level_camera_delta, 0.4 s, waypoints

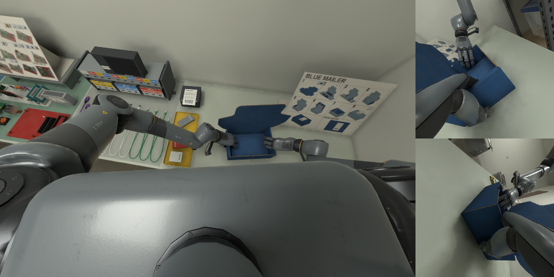R 360 746 267, -12 83 54, -99 -11 -5, 5, tips 18 49 122, 26 70 124, 6 71 124, -15 72 122. L 106 751 248, 5 100 4, -100 5 -5, 22, tips 17 -42 121, 27 -81 124, 6 -80 124, -16 -80 121. Base. Head -3 69. Camera 1568, 0 93 36, 100 0 0

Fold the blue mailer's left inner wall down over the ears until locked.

R501508499505499500495t501513494i500496499m500496499r500497499 L498501500500500502479t503478490i499516498m500510498r500505500 B500500500
